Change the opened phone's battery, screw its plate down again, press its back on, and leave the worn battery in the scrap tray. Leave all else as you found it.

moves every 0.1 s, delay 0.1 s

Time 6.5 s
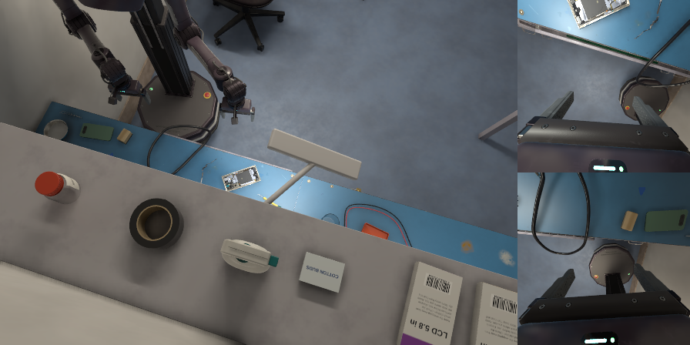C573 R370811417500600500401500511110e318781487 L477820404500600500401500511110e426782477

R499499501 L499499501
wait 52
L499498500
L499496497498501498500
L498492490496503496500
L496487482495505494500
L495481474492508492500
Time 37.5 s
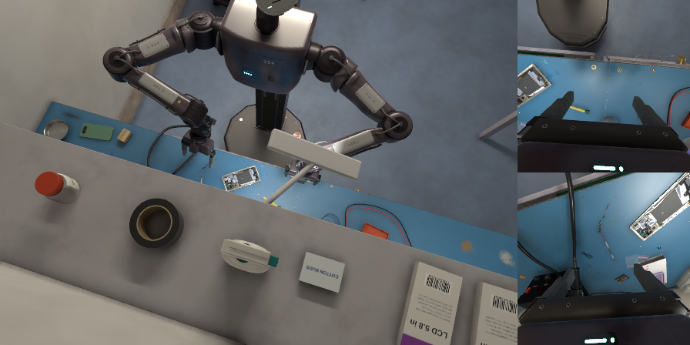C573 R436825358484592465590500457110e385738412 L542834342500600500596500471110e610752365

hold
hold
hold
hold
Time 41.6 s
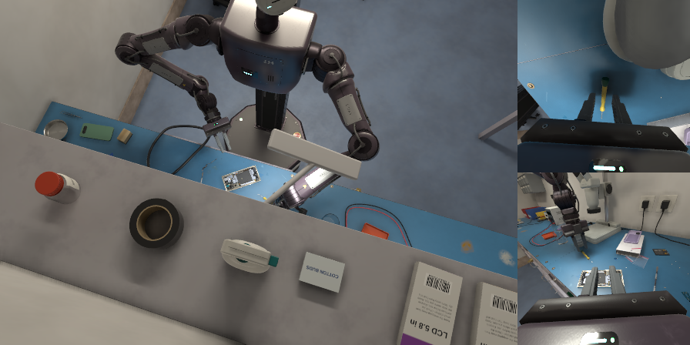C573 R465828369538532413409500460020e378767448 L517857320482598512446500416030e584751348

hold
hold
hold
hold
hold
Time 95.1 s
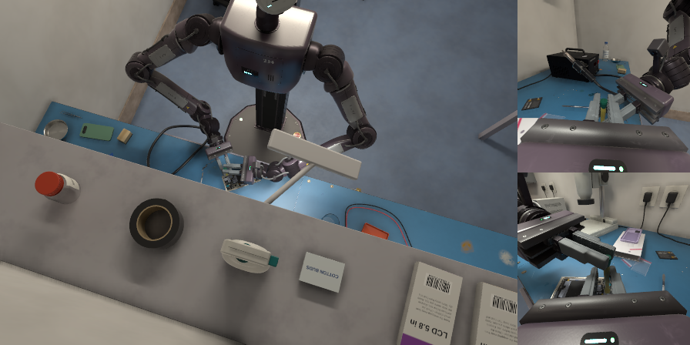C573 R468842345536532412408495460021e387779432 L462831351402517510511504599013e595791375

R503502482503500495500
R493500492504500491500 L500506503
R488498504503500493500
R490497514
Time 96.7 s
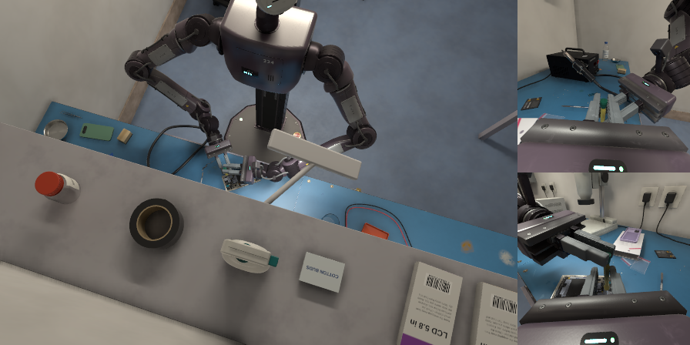C573 R466842348536532412408494460021e385778435 L462831352402517510511503599013e595791375

R500501491503500495500 L501505502
R492501495504499491500 L501504502
R489499502503500493500
R492497510
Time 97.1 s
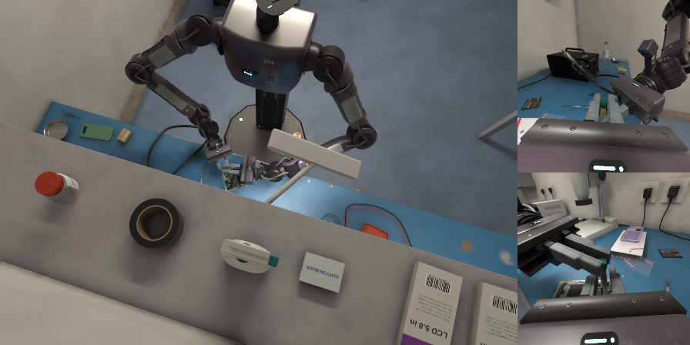C573 R465842345539533414408505460021e384776436 L462831351402517510511503599013e595791375

R494496514 L502503502
R494497515
R495497518498500503500
R497497520497500505500 L501502501
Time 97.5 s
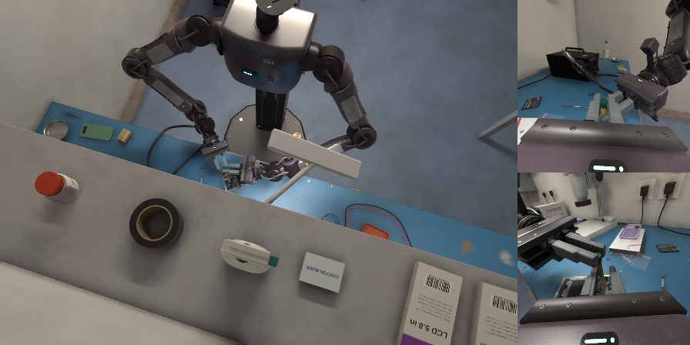C573 R462841351539533414408504460020e382774441 L462831352402517510511503599013e595791375

R500498514
R501499505
L502502501
hold
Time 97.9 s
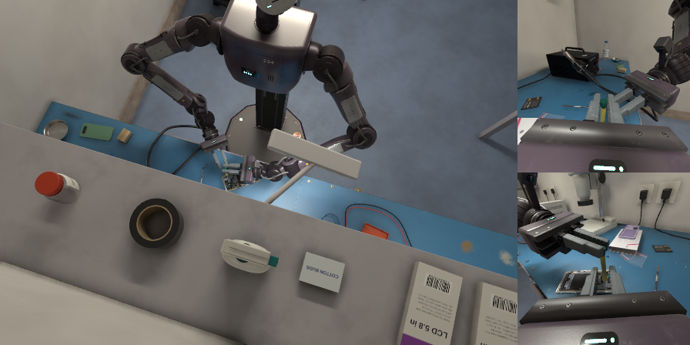C573 R462841355538532413408500460020e382774443 L462831352402518510511503599013e595791375

hold
hold
hold
L500501501
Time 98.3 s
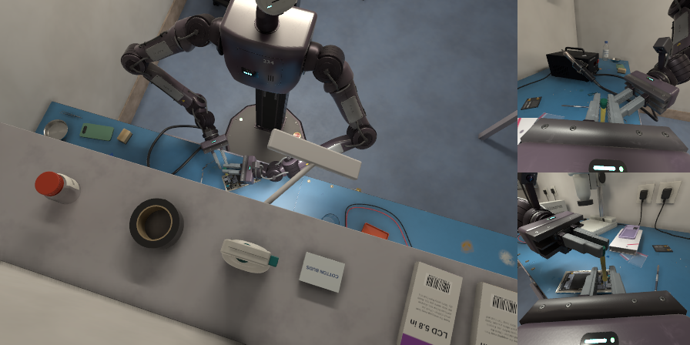C573 R462841355538532413408500460020e382774443 L462831352402518510511503599013e595791375

R500500501 L500500501
R499500501 L499500500
R498499500 L498500500
R497499500 L498500500
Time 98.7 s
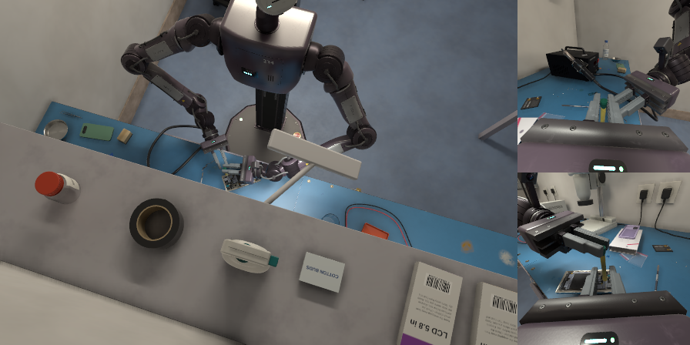C573 R462841355538532413408500460020e382774443 L462831351402519510511503599013e595791374

R497500500 L497499499
R497500499 L496498499
R496499499 L496497499
R495499499 L496498499499500501500
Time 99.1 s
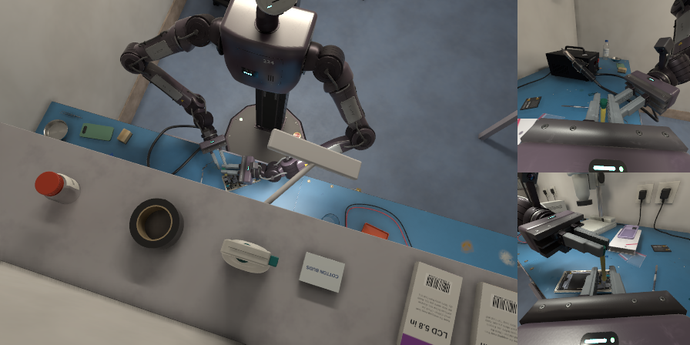C573 R460841355538532413408500460020e381773443 L460831351402519510511503599013e594791374

R495500499 L496499499
R497500499 L498500500
hold
hold
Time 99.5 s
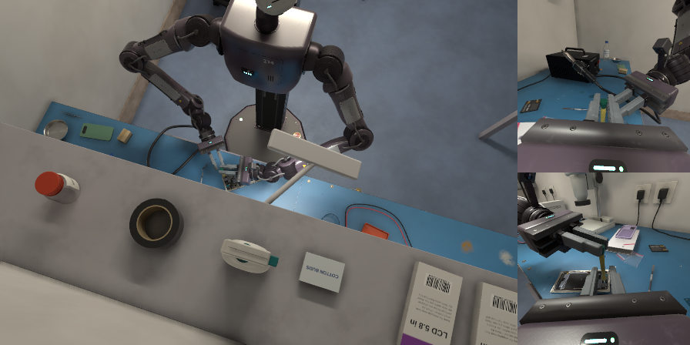C573 R458841354538532413408500460020e381772444 L459831350402518510511503599013e593792374

hold
hold
hold
hold
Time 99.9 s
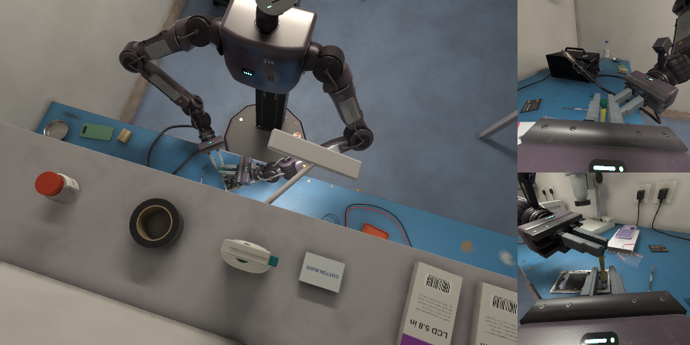C573 R458841354538532413408500460020e381772444 L459831350402518510511503599013e593792374

hold
L500500501499500501500
L500501501499500502500
L500501502499500502500
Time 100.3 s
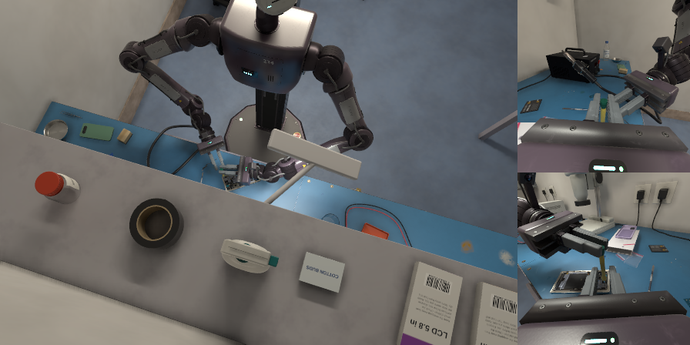C573 R458841354538532413408500460020e381772444 L459831350402517510511504599013e592792374

L500501502
hold
hold
hold
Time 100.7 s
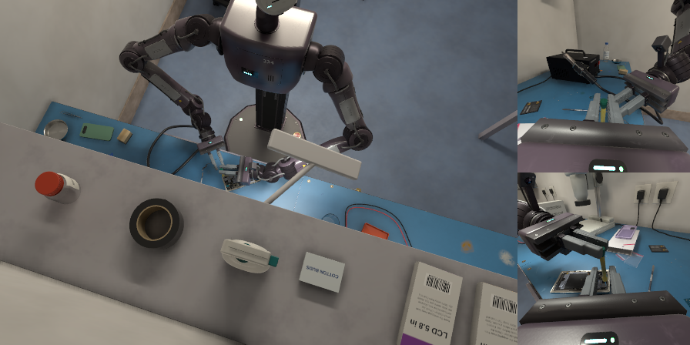C573 R458841354538532413408500460020e381772444 L458831351402516510511505599013e592793374

hold
hold
hold
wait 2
R501499500
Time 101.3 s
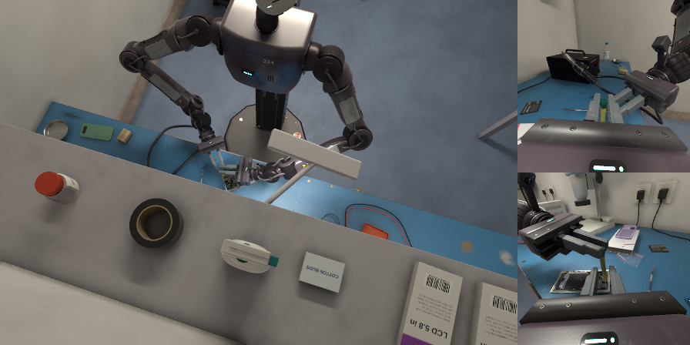C573 R458841354538532413408500460020e381772444 L458831351402516510511505599013e592793374

R503500496 L501504501
R505500492 L501506500
R508501492499500503500e503504487 L502508500
R511501492498500505500
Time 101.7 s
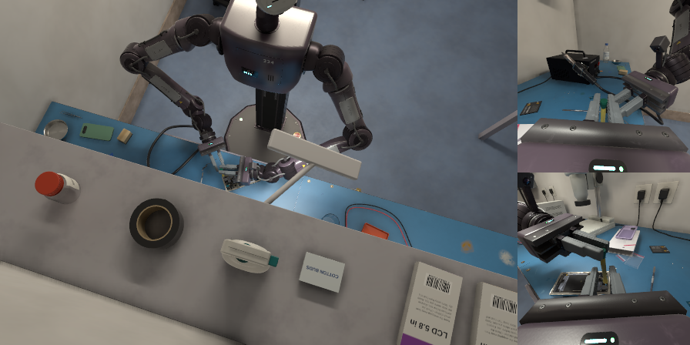C573 R460841352538532413408499460020e382774440 L458831350402515510511505599013e592793374

R514502486 L502509501
R517503479
R520504475
R518505477
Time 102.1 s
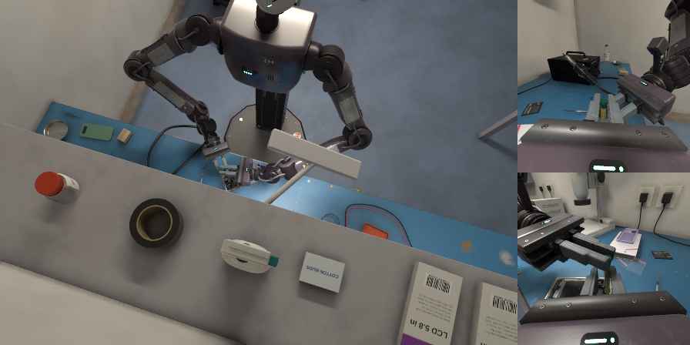C573 R464842344535531412408495461022e386778433 L459831350401514510511506599013e592793374

R505504484503498495500 L499508502
R491503493505499491500 L498507502
R483499506503500494500 L499506502
R485497521501500498500
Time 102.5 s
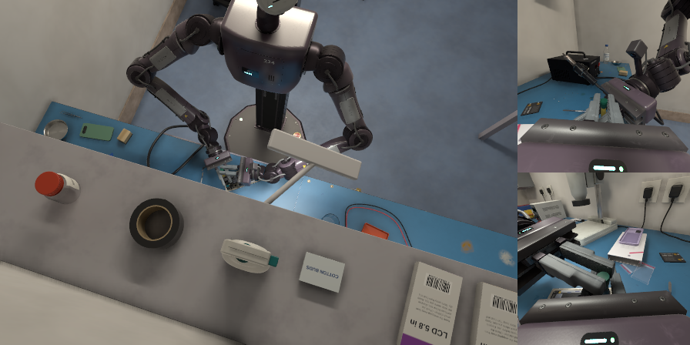C573 R464843338539532414408504460021e385777433 L458831350401514510511506599013e592793374

R486495528
R489495527e492489517
R499496519497500505500e497496506
R509499508496500509500
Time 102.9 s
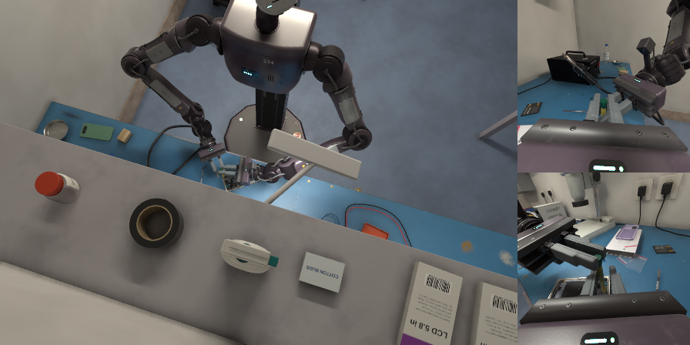C573 R460841349538532413408501460020e382773440 L458831350401514510511506599013e592793374

R514502493497500507500
R513503480
R514503474
R513504474501499499500
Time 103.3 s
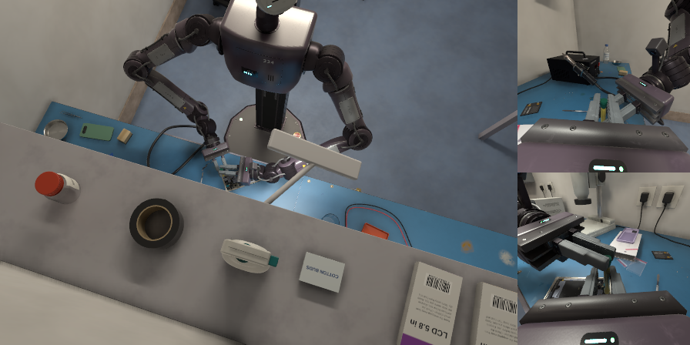C573 R465842342536532412408494460021e385778434 L459831350401514510511506599013e592793374

R503503482503499495500
R492501492504500491500
R488498505503500493500
R490497514
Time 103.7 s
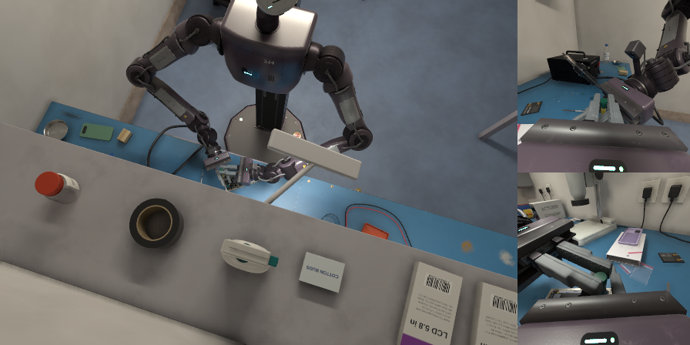C573 R464843338540533414409505460021e385777433 L458831350402514510511506599013e592793374

R491497515
R493497514 L503506502
R493497513
R493497513
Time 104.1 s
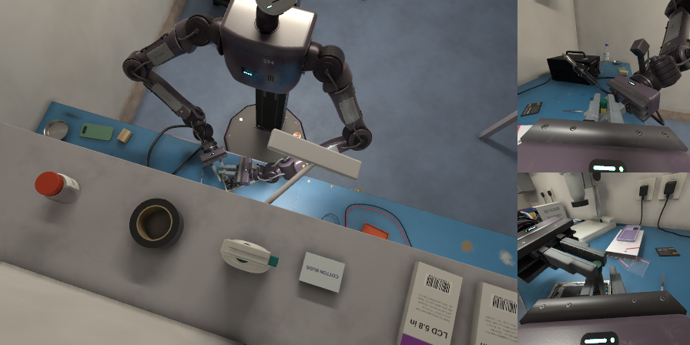C573 R461842344540533414409505460021e383775438 L458831350402514510511506599013e592793374

R493497512e496493506
R495497512499501501500
R502498510497501505500 L503506501
R510499506496500509500
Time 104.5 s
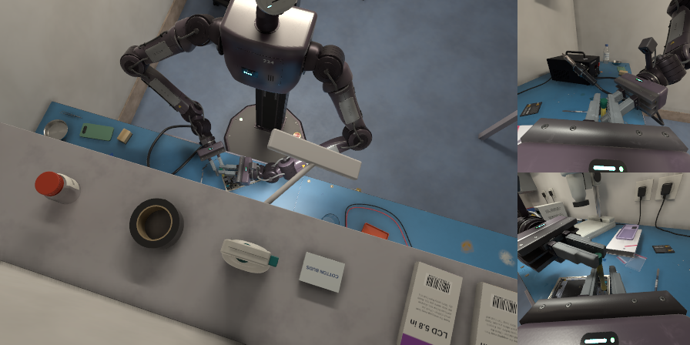C573 R459841349538532413408501460020e382774440 L458831350401514510511506599013e592793374

R512500498
R509502491499500502500
R508502487 L502505501
R506502488
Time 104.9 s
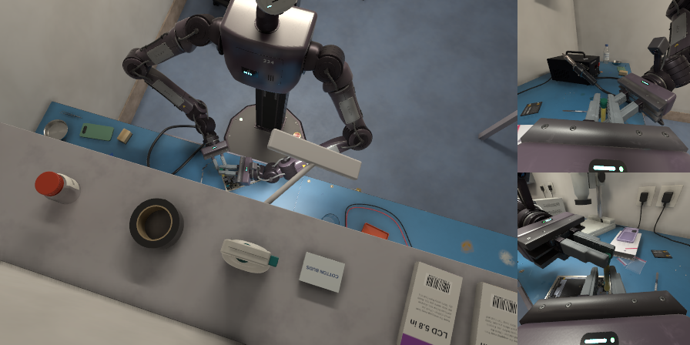C573 R463842346536532412408495460021e384777437 L459831350401514510511506599013e592793374

R499502491503500495500
R492500495504500491500
R489498502503500493500 L501504502
R492498510
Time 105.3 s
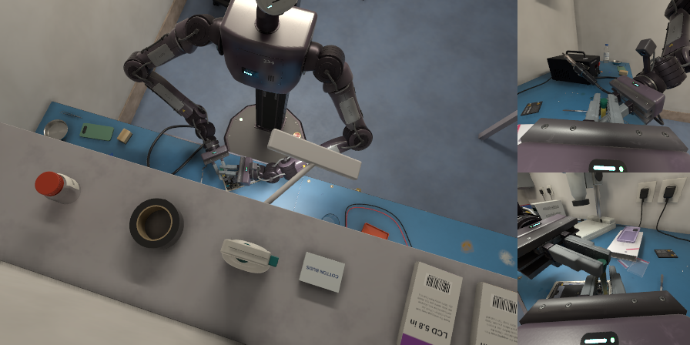C573 R461842344539532414408505460021e383775437 L458831350402515510511506599013e592793374

R493497513
R493497515499500501500
R495496518498500503500 L502503501
R497497520498500504500e497495508
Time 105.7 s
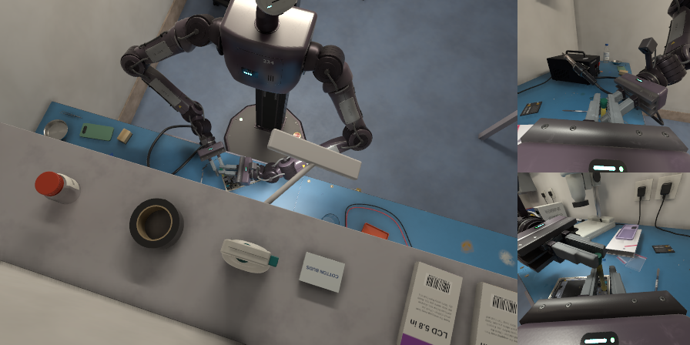C573 R459841350539532414408503460020e381773442 L458831350402515510511506599013e592793374

R500498514499500503500 L502502502
hold
hold
hold
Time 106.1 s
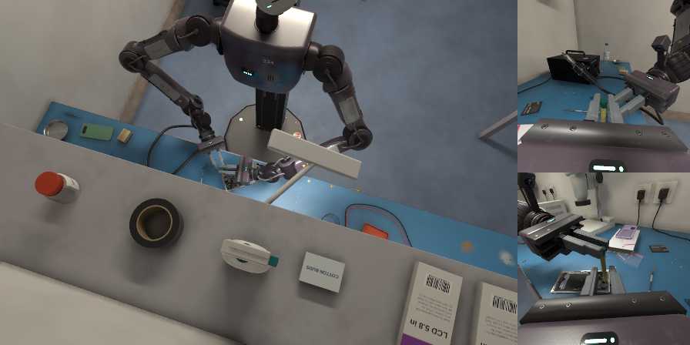C573 R458841354538533413408500460020e381772443 L458831350402515510511506599013e592793374

hold
hold
hold
R500500501 L500501501
L499500500
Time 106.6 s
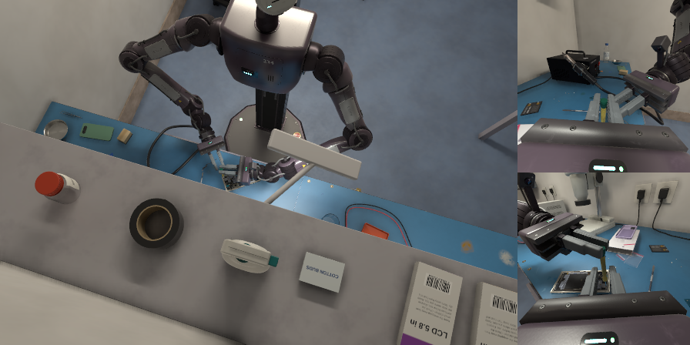C573 R458841354538532413408500460020e381772443 L458831350402515510511506599013e592793374

R500499500 L500500499
R501499498 L501500498
L501500498
R502500498 L502499498
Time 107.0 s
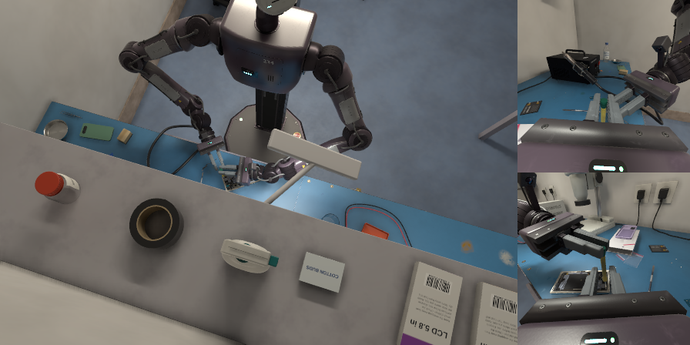C573 R458841353538532413408500460020e381772443 L458831350402516510511505599013e592793374

R502500497 L502498497
R503499496 L502497495
R504499492 L504497491
R505500488 L507498488500500501500
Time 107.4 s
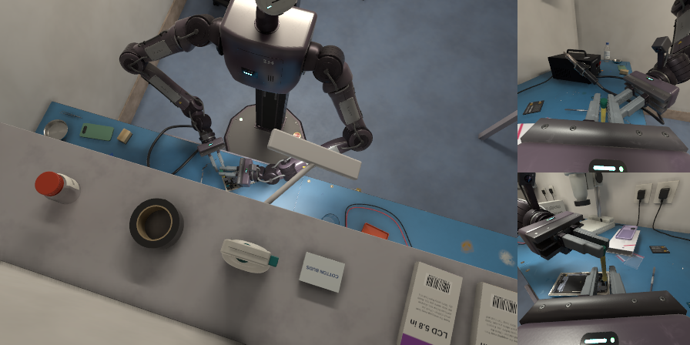C573 R459841351538532413408500460020e381773441 L459831347402516510511505599013e592792373

R505500488 L507500489
R504499492 L505501492
R502499497
R501499500
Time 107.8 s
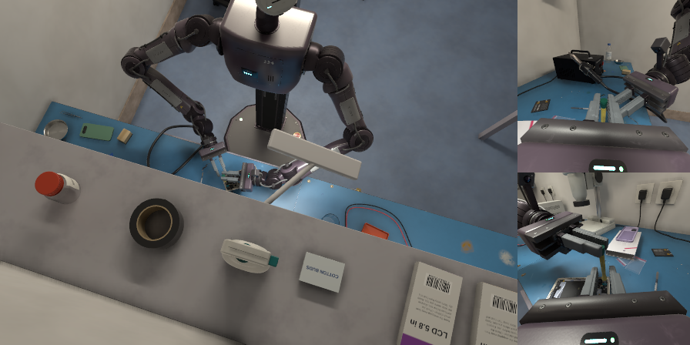C573 R461841347538533413408500460020e382774439 L461831343402515510511505599013e592791372

hold
L500500501
hold
hold
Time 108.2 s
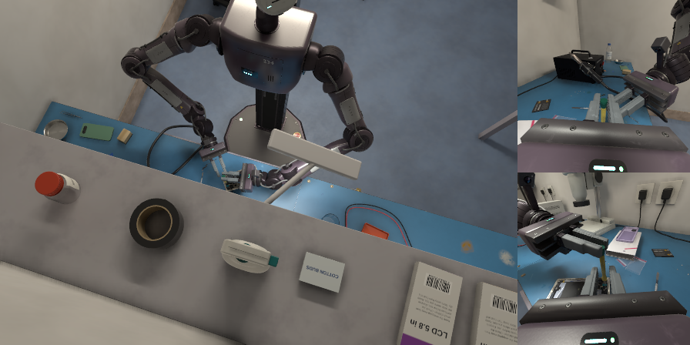C573 R461841347538533413408500460020e382774439 L461831343402515510511505599013e592791372

hold
hold
L501500501499500501500
L501501501
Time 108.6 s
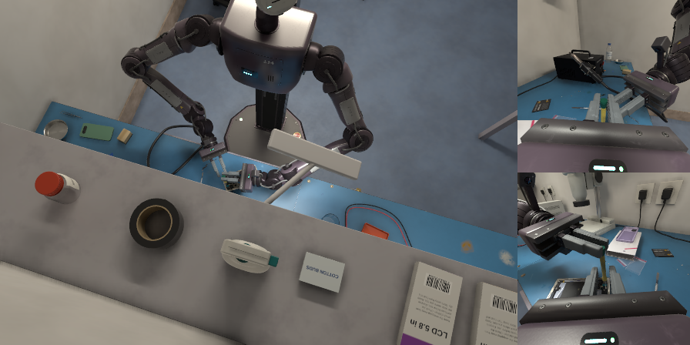C573 R461841347538533413408500460020e382774439 L461831343402515510511506599013e592791372

L500502502
L500501501
L501501501
hold
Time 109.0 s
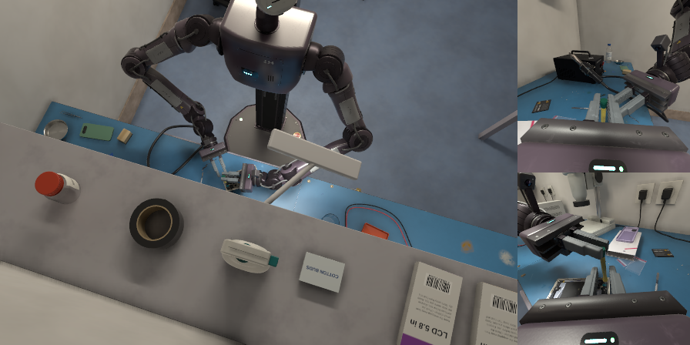C573 R461841347538533413408500460020e382774439 L461832343402514510511506599013e592792373

hold
hold
hold
hold
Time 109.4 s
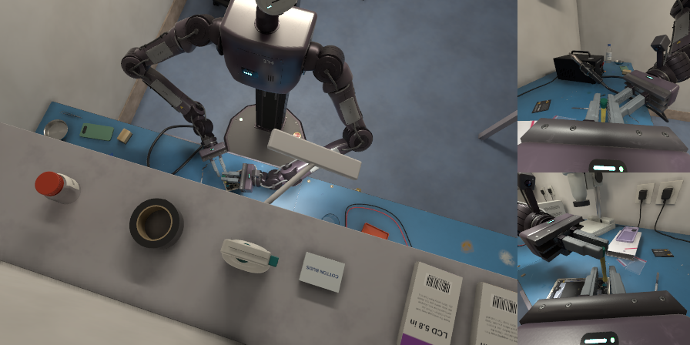C573 R461841347538533413408500460020e382774439 L461832343401514510511506599013e592792373

hold
hold
hold
L501500501499500499500
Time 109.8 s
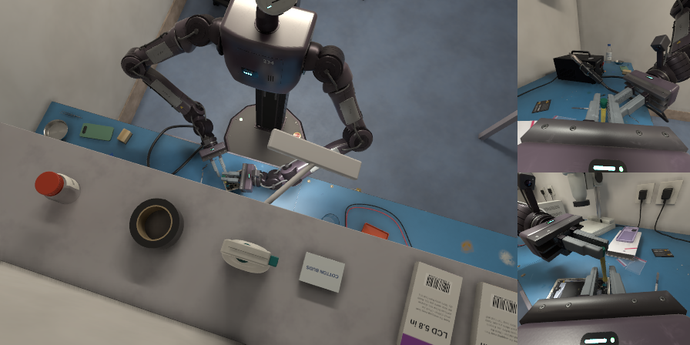C573 R461841347538533413408500460020e382774439 L461832343401514510511506599013e592792373

L501499501
L501498501499500499500
hold
hold
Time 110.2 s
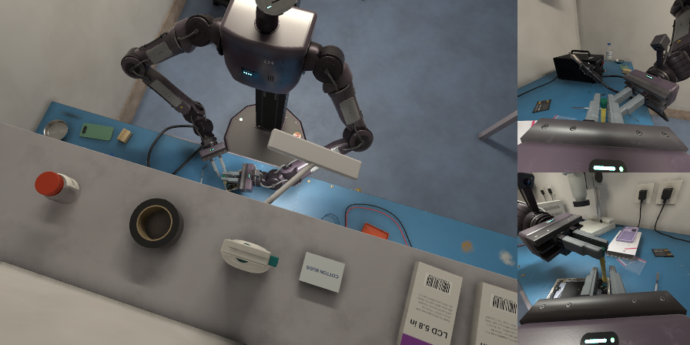C573 R461841347538533413408500460020e382774439 L461831343402516510511507599013e592791372

hold
L500500501
L500501501
hold
